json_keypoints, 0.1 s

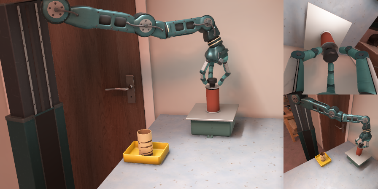R 501 447 1106, -23 5 -97, -97 -6 23, 54, tips 0 -35 152, 30 18 152, -30 18 153. Base. Camera 1188 -1131 1570, -53 80 -28, 84 53 -8
{"arm": {"points": [528.8, 441.0, 1222.6, 537.0, 449.1, 1097.6, 465.4, 445.0, 1114.3], "thumb": [0.0, -35.3, 152.2], "index": [30.4, 17.5, 152.4], "middle": [-30.3, 17.5, 152.7]}, "base": [0.0, 0.0, 0.000]}

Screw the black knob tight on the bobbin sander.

{"arm": {"points": [523.8, 456.0, 1223.3, 533.3, 464.8, 1098.4, 469.6, 431.1, 1112.9], "thumb": [0.0, -35.4, 152.1], "index": [30.0, 17.9, 152.4], "middle": [-30.5, 17.1, 152.7]}, "base": [0.1, 0.0, 0.000]}
